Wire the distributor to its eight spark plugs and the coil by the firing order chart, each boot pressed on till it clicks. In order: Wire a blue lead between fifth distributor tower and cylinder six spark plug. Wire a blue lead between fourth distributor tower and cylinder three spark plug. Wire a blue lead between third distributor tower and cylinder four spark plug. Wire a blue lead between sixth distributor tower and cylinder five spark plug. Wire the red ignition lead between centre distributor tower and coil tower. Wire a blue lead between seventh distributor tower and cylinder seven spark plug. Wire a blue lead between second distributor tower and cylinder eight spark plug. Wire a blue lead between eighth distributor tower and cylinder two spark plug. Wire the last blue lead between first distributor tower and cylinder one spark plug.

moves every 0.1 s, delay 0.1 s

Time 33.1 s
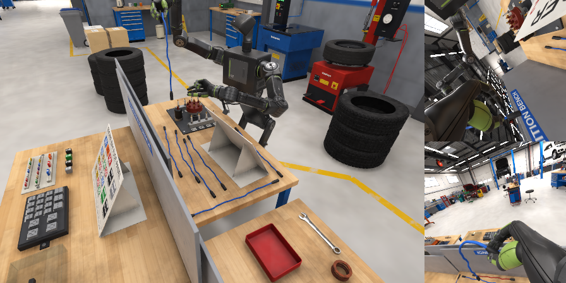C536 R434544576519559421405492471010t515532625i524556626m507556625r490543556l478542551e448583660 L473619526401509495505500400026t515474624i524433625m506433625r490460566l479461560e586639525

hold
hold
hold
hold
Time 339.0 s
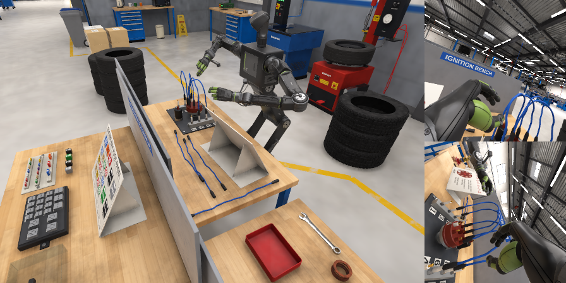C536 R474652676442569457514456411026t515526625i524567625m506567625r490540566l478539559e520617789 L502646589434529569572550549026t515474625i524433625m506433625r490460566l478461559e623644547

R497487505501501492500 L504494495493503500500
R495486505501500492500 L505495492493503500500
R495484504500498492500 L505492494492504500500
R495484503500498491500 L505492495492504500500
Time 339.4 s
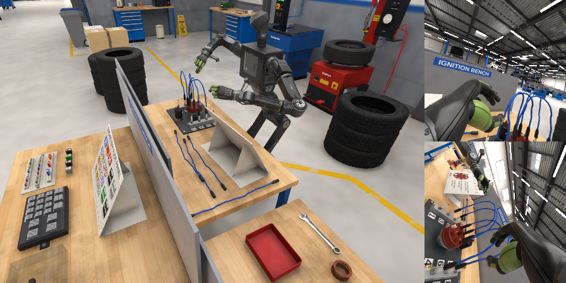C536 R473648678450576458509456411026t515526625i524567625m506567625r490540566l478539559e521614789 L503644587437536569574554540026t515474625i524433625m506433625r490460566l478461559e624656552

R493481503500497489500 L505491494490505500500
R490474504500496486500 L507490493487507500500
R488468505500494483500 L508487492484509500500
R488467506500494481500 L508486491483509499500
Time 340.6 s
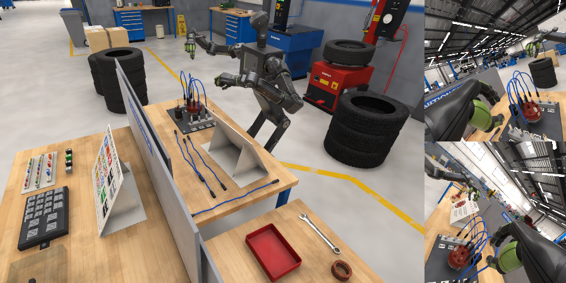C536 R464622682500589455500455411026t515526625i524567625m506567625r490540566l478539559e500631773 L514631575461580546578555471026t515474625i524433625m506433625r490460566l478461559e615647546

L508487493484509500500
L508489494486507500500
R501499501 L507492496489506500500
L505494497493504500500
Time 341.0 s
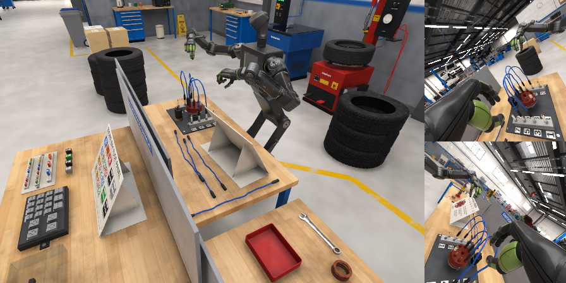C536 R464623682500589455500455411026t515526625i524567625m506567625r490540566l478539559e500631773 L517627572467589531574545450026t515474625i524433625m506433625r490460566l478461559e609642544

L503496498496502500500
hold
L502499500499500500500
hold
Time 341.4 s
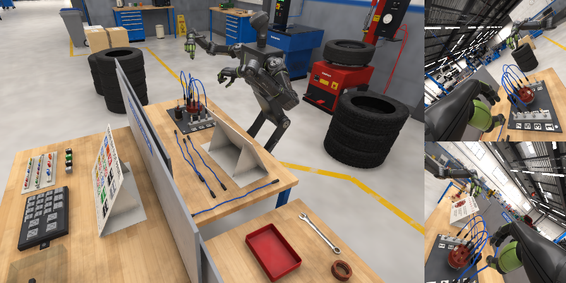C536 R464623682500589455500455411026t515526625i524567625m506567625r490540566l478539559e500631773 L518626571468591527572542445026t515474625i524433625m506433625r490460566l478461559e607640544

L501498501
hold
hold
B501500502
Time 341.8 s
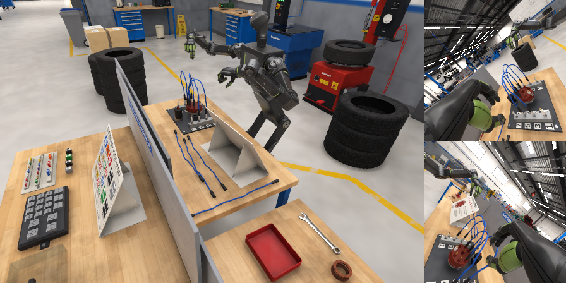C536 R464623682500589455500455411026t515526625i524567625m506567625r490540566l478539559e500631773 L518625571468591527572542445026t515474625i524433625m506433625r490460566l478461559e607640544

B505499511
B512499524
B519499538
L498501498 B525499549
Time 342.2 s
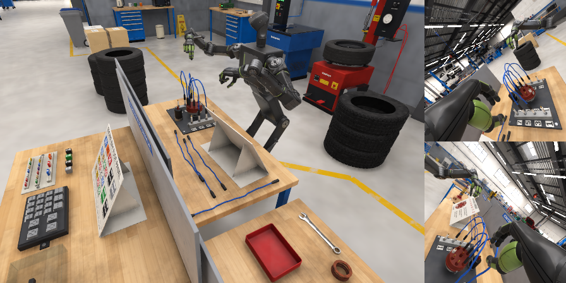C536 R462622675502589455504455411026t515526625i524567625m506567625r490540566l478539559e495631770 L521625567466591525575542449026t515474625i524433625m506433625r490460566l478461559e609640543

B529498559
B533498567
B536499573
B538499576
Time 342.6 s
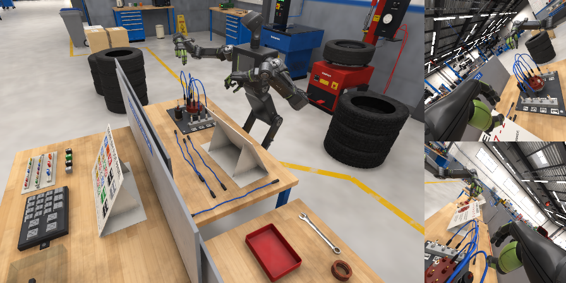C536 R451623646510589456520455413026t515526625i524567625m506567625r490540566l478539559e469631747 L529625550462591519583542463026t515474625i524433625m506433625r490460566l478461559e620640543

B537499576
B536499573
B534499569
B531498562
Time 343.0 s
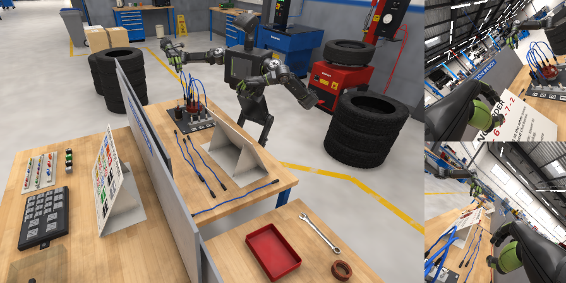C536 R447623612519589459537455419026t515526625i524567625m506567625r490540566l478539559e442631711 L542626534460591511589542480026t515474625i524433625m506433625r490460566l478461559e634640546

B525498552
B520499542
B514499530
B508499516
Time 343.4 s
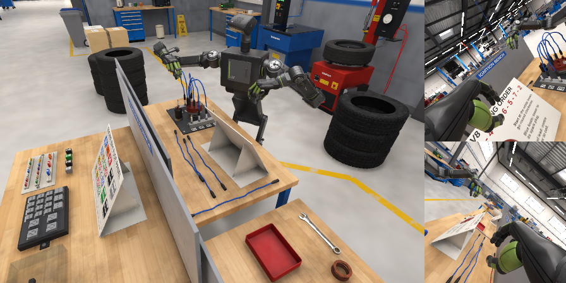C536 R448623585525589463550455426026t515526625i524567625m506567625r490540566l478539559e427631682 L555626523458591505591542495026t515474625i524433625m506433625r490460566l478461559e644640550

hold
B500500501
B501500502
B502500504
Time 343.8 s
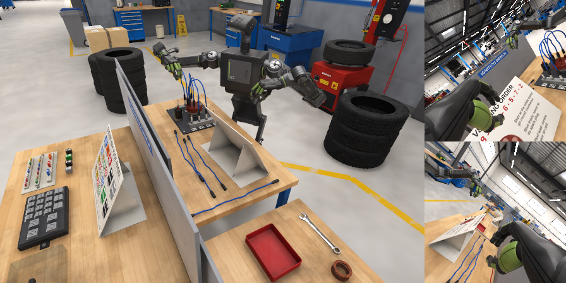C536 R449622581526589463552455427026t515526625i524567625m506567625r490540566l478539559e425631677 L558625522458591503591542498026t515474625i524433625m506433625r490460566l478461559e646640551

B503500506
B504499508
B505499509
B505499510
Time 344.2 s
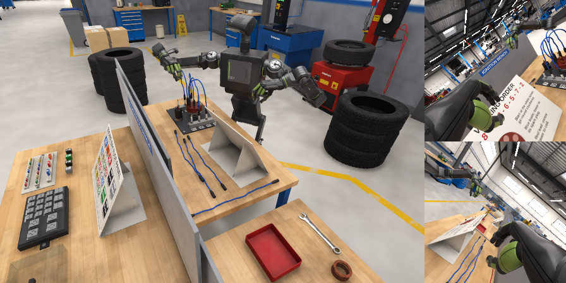C536 R450623578527589464553455428026t515526625i524567625m506567625r490540566l478539559e424631673 L559626520458591503591542499026t515474625i524433625m506433625r490460566l478461559e646640552

B506500511
B506500513
B507500514
B507499515
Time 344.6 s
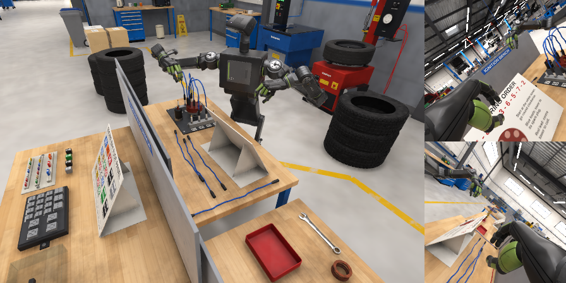C536 R451623572528589465556455430026t515526625i524567625m506567625r490540566l478539559e422631666 L563625519458591501591542503026t515474625i524433625m506433625r490460566l478461559e648640553

B508499515
B508499516
B508499517
B508499518
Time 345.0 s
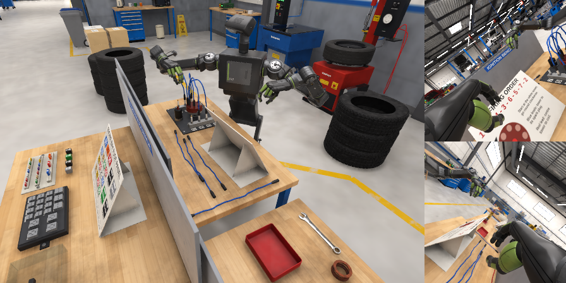C536 R453623564530589466559455433026t515526625i524567625m506567625r490540566l478539559e420631657 L567625516458591499590542507026t515474625i524433625m506433625r490460566l478461559e651640554

B509499518
B509499518
B509500517
B509500517
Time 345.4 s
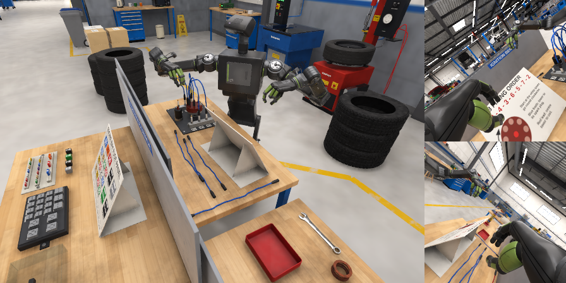C536 R455623556531589468562455436026t515526625i524567625m506567625r490540566l478539559e417631647 L571625514458591497590542511026t515474625i524433625m506433625r490460566l478461559e654640556

B509499518
B508499518
B508499517
B508499516
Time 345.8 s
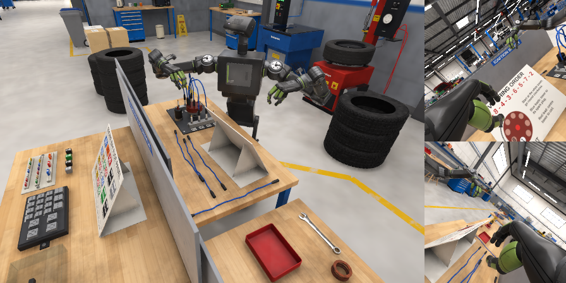C536 R458623547533589470566455440026t515526625i524567625m506567625r490540566l478539559e415631637 L577626512458591494589542516026t515474625i524433625m506433625r490460566l478461559e656640558

B508499515
B507500514
B506500513
B506499513
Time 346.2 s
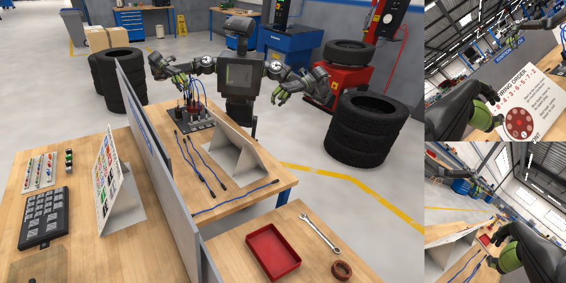C536 R461623540535589471568455443026t515526625i524567625m506567625r490540566l478539559e414631627 L581626510459591493588542520026t515474625i524433625m506433625r490460566l478461559e658640560

B506499512
B505500510
B504500508
B503499507
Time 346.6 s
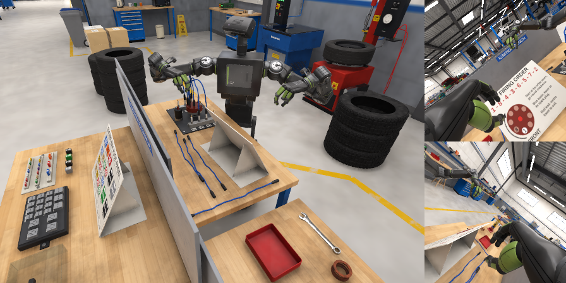C536 R463623535536589472570455445026t515526625i524567625m506567625r490540566l478539559e414631620 L584625509459591491588542523026t515474625i524433625m506433625r490460566l478461559e660640562

B503499506
B502500504
B501500503
hold
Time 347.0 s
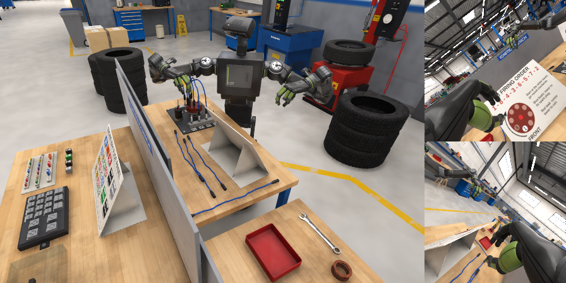C536 R465623533536589473571455446026t515526625i524567625m506567625r490540566l478539559e413631617 L586625509459591491587542525026t515474625i524433625m506433625r490460566l478461559e661640563

hold
hold
hold
hold
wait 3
